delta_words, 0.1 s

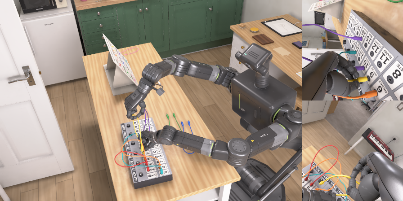R -124 891 976, 0 100 0, -88 0 -48, 0, tips 18 40 106, 19 52 108, 7 45 62, -10 43 56, -22 42 51. L -112 1115 994, -59 80 -14, 23 0 -97, 1, tips 15 -37 125, 24 -56 126, 7 -50 125, -10 -40 66, -22 -39 59. Base. Camera 1213, -4 63 78, 100 6 0

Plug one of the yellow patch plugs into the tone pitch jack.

R right 0 tipaway 0 open 1t503520485i504481485m500499501r499499500l501500500 L right 0 close 1t502482494i498508497m499506496r500500498l501500497 B500500500
